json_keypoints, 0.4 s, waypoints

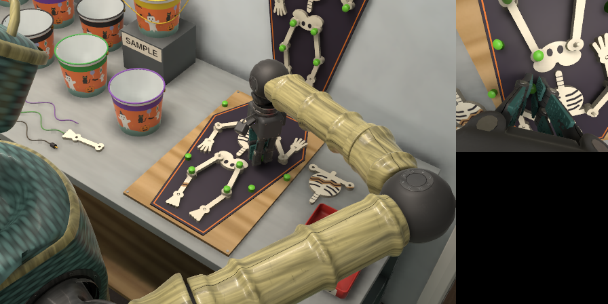R 719 39 39, 0 0 -100, 38 92 0, 10. Camera -102 -589 1057, 53 47 -70, 70 -71 5
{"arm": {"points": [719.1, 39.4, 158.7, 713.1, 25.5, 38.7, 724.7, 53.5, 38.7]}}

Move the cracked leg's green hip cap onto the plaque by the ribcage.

{"arm": {"points": [720.2, 39.2, 147.6, 710.7, 16.9, 27.6, 729.3, 61.7, 27.6]}}
